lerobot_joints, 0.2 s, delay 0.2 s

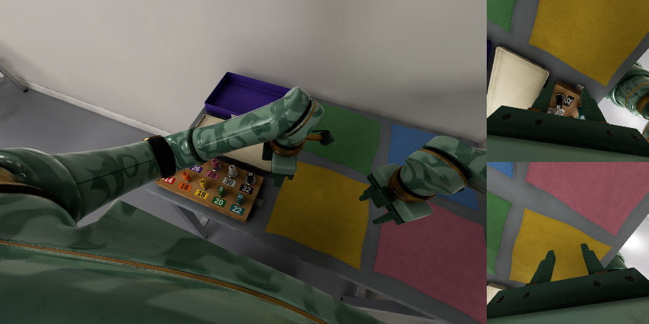R joints 98 43 -121 116 -123 75 -73, 394 -198 90, 0 0 -100, -79 -61 0, 50. L joints 45 12 -55 107 154 159 105, 388 45 108, -1 0 -100, -96 -29 0, 50. Torso joints 358. Base. Camera 122 27 579, 48 20 -86, 39 -92 0
{"right_j1.pos": 98.4, "right_j2.pos": 43.1, "right_j3.pos": -120.7, "right_j4.pos": 116.3, "right_j5.pos": -123.1, "right_j6.pos": 74.9, "right_j7.pos": -73.1, "right_grip.pos": 45, "left_j1.pos": 45.2, "left_j2.pos": 12.0, "left_j3.pos": -55.0, "left_j4.pos": 107.0, "left_j5.pos": 153.8, "left_j6.pos": 158.5, "left_j7.pos": 104.7, "left_grip.pos": 46, "t1.pos": 357.9, "forward.pos": 0.0, "left.pos": 0.0, "turn_left.pos": 0.0}

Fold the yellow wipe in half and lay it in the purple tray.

{"right_j1.pos": 92.9, "right_j2.pos": 43.6, "right_j3.pos": -119.1, "right_j4.pos": 114.7, "right_j5.pos": -127.4, "right_j6.pos": 74.2, "right_j7.pos": -57.6, "right_grip.pos": 45, "left_j1.pos": 44.7, "left_j2.pos": 4.2, "left_j3.pos": -56.7, "left_j4.pos": 98.2, "left_j5.pos": 154.3, "left_j6.pos": 151.5, "left_j7.pos": 97.1, "left_grip.pos": 46, "t1.pos": 357.7, "forward.pos": -0.1, "left.pos": 0.0, "turn_left.pos": 0.0}
